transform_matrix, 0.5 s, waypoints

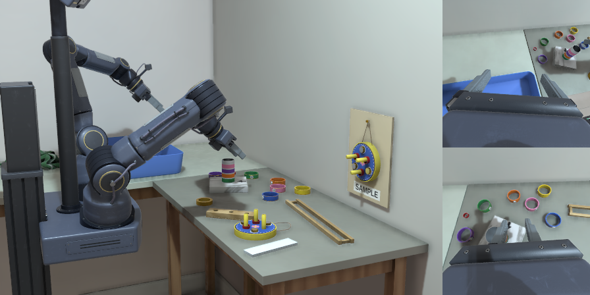R 557 51 136, 71 10 -70, 14 -99 0, 38. L 381 461 257, 69 -15 -71, -20 -98 1, 110. Base. Camera -172 -1765 579, 34 92 -21, 94 -35 -1
right matrix: 0.692 0.136 0.709 0.557 0.096 -0.991 0.097 0.051 0.716 0.001 -0.698 0.136; gripper: 0.038
left matrix: 0.697 -0.201 0.688 0.381 -0.132 -0.980 -0.152 0.461 0.705 0.015 -0.709 0.257; gripper: 0.110
base: 0.000 0.000 0.000

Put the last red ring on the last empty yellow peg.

right matrix: 0.662 0.297 0.688 0.592 0.206 -0.955 0.214 0.177 0.721 0.000 -0.693 0.146
left matrix: 0.695 -0.175 0.698 0.382 -0.125 -0.985 -0.122 0.474 0.708 -0.003 -0.706 0.255
